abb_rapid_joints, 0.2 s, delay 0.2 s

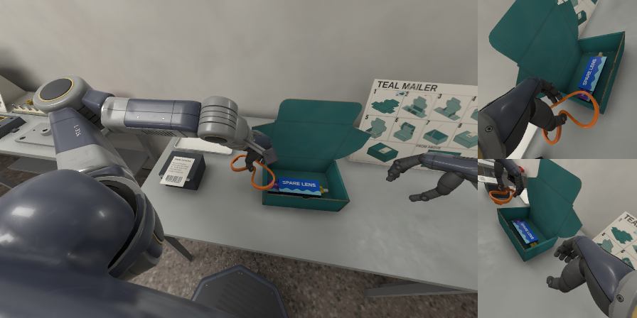R joints 49 64 -40 82 88 -101 -24, 494 -237 152, -15 23 -96, 61 78 9, 46, tips 15 16 124, 21 77 125, 4 77 125, -12 77 122, -28 80 109. L joints 57 100 -79 127 73 -72 59, 409 132 134, 0 0 -100, -96 29 0, 29, tips 15 -24 124, 24 -68 125, 6 -68 125, -10 -42 56, -22 -42 51. Torso joints 416. Base. Head 27 49. Camera 102 35 524, 58 30 -76, 45 -89 0
T_ROB_R: MoveAbsJ [49.5,63.9,-40.3,82.4,87.9,-101.5,-24.3], vmax, fine, tool0;
T_ROB_R: g_MoveTo 45.8;
T_ROB_R: Set_thumb [14.8,16.1,124.3];
T_ROB_R: Set_index [21.0,76.8,125.3];
T_ROB_R: Set_middle [4.1,77.0,125.0];
T_ROB_R: Set_ring [-12.1,77.4,121.6];
T_ROB_R: Set_little [-27.8,80.0,109.3];
T_ROB_L: MoveAbsJ [57.0,99.6,-79.3,127.2,72.8,-71.8,58.8], vmax, fine, tool0;
T_ROB_L: g_MoveTo 29.1;
T_ROB_L: Set_thumb [15.2,-24.0,124.3];
T_ROB_L: Set_index [23.8,-67.8,125.1];
T_ROB_L: Set_middle [6.1,-68.3,125.1];
T_ROB_L: Set_ring [-10.3,-42.0,56.3];
T_ROB_L: Set_little [-21.8,-41.8,51.3];
Set_torso [416.2];
Set_base [0.0,0.0,0.0];
Set_head [26.9,49.2];

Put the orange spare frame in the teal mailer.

T_ROB_R: MoveAbsJ [49.6,63.8,-40.3,82.5,87.9,-101.5,-24.3], vmax, fine, tool0;
T_ROB_R: g_MoveTo 46.3;
T_ROB_R: Set_thumb [14.7,16.1,124.3];
T_ROB_R: Set_index [21.0,76.7,125.4];
T_ROB_R: Set_middle [4.1,77.0,125.1];
T_ROB_R: Set_little [-27.7,79.5,109.2];
T_ROB_L: MoveAbsJ [35.8,102.7,-84.0,118.2,67.0,-85.3,85.1], vmax, fine, tool0;
T_ROB_L: g_MoveTo 14.6;
T_ROB_L: Set_thumb [16.3,-34.4,122.0];
T_ROB_L: Set_index [23.4,-62.0,124.3];
T_ROB_L: Set_middle [5.5,-63.3,123.0];
T_ROB_L: Set_ring [-10.1,-41.8,56.4];
T_ROB_L: Set_little [-21.2,-40.9,51.9];
Set_base [-0.2,-0.2,0.0];
Set_head [26.8,49.2];
